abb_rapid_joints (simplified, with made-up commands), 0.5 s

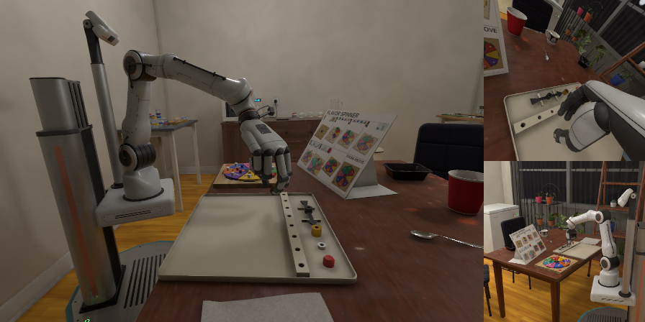R joints 42 10 102 -42 47 39, 475 -454 85, -1 2 -100, 25 -97 -2, 30, tips 21 40 177, 34 92 178, 9 92 178, -14 57 94, -30 55 85. Torso joints 286. Base. Camera 214 -1045 336, 27 93 -26, 96 -29 -4
MoveAbsJ [42.5,9.8,102.4,-42.5,47.3,39.3], v10, fine, tool0;
g_MoveTo 30.3;
Set_thumb [21.2,40.4,176.7];
Set_index [33.8,92.0,178.1];
Set_middle [8.9,92.0,178.2];
Set_ring [-13.8,57.5,93.7];
Set_little [-30.3,55.4,84.9];
Set_torso [285.8];
Set_base [0.0,0.0,0.0];

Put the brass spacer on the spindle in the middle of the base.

MoveAbsJ [51.2,25.9,82.4,-30.2,44.2,18.9], v300, fine, tool0;
g_MoveTo 30.1;
Set_thumb [21.4,40.8,176.7];
Set_middle [8.9,92.1,178.2];
Set_ring [-13.8,57.5,93.9];
Set_little [-29.7,55.8,84.0];
